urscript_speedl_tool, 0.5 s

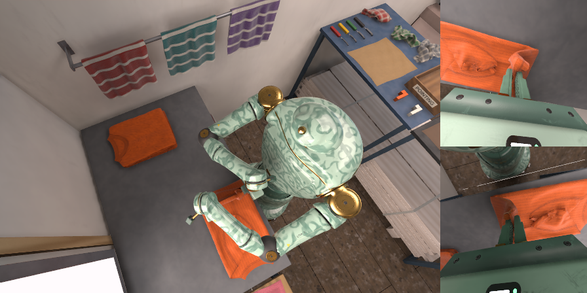R 142 1019 189, 0 100 0, 46 0 -89, 5. L -43 1018 102, 1 100 0, -46 0 89, 8. Base. Camera 1996, 1 93 37, 100 -1 0

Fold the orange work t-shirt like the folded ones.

speedl(in_tool([0.000, 0.001, 0.000, 0.00, 0.00, 0.00]), a=5) # right
rq_move(247) # right
speedl(in_tool([0.000, -0.001, 0.000, 0.00, 0.00, 0.00]), a=5) # left
rq_move(242) # left
set_base([0.010, 0.241, 0.000])
